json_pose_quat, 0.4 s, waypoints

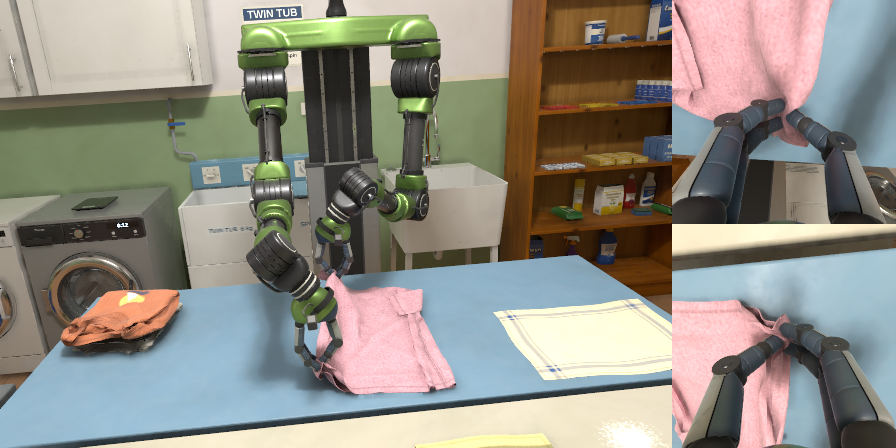R 715 -136 909, 10 0 -100, 1 -100 0, 0, tips 0 -8 144, 12 4 146, -12 4 146. L 386 -72 954, 0 0 -100, 0 -100 0, 0, tips 0 10 146, 12 -7 146, -12 -6 147. Base. Camera 1541 -138 1458, -95 6 -31, 8 99 -6
{"right": {"position": [0.715, -0.136, 0.909], "rotation": [0.002, 0.999, 0.003, 0.050], "gripper": 0.000, "thumb": [0.000, -0.008, 0.144], "index": [0.012, 0.004, 0.146], "middle": [-0.012, 0.004, 0.146]}, "left": {"position": [0.386, -0.072, 0.954], "rotation": [0.001, 1.000, 0.001, -0.001], "gripper": 0.000, "thumb": [0.000, 0.010, 0.146], "index": [0.012, -0.007, 0.146], "middle": [-0.012, -0.006, 0.147]}, "base": [0.000, 0.000, 0.000]}

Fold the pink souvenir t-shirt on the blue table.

{"right": {"position": [0.714, -0.123, 0.919], "rotation": [0.002, 0.998, 0.003, 0.070], "thumb": [0.000, 0.017, 0.130], "index": [0.012, -0.017, 0.135], "middle": [-0.012, -0.016, 0.135]}, "left": {"position": [0.392, -0.042, 0.982], "rotation": [0.000, 1.000, 0.001, -0.001], "thumb": [0.000, -0.018, 0.129], "index": [0.012, 0.013, 0.136], "middle": [-0.012, 0.016, 0.135]}}
